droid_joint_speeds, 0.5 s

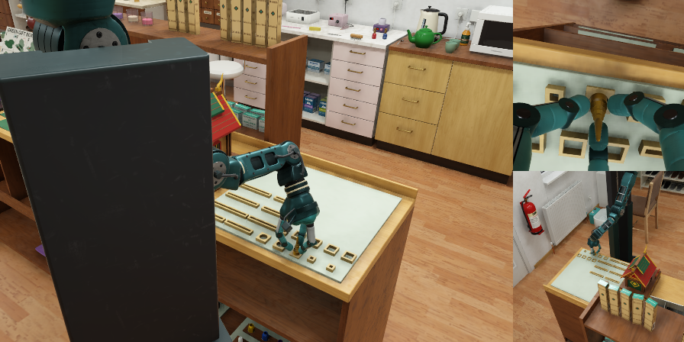R joints 72 30 52 -40 -90 -77, 152 -446 889, 0 -1 -100, 99 15 0, 20, tips 0 -18 152, 16 9 152, -16 9 152. Torso joints 833. Base. Camera -599 68 1627, 77 -40 -50, -45 -89 2

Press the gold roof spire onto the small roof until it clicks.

[0.00, 0.00, 0.00, 0.00, 0.00, 0.00, 1.00, 0.000, 0.014, 0.000, -0.012, -0.009, 0.001, 0.012, -0.007, 0.000, 0.000, 0.000, 0.000, 0.000]
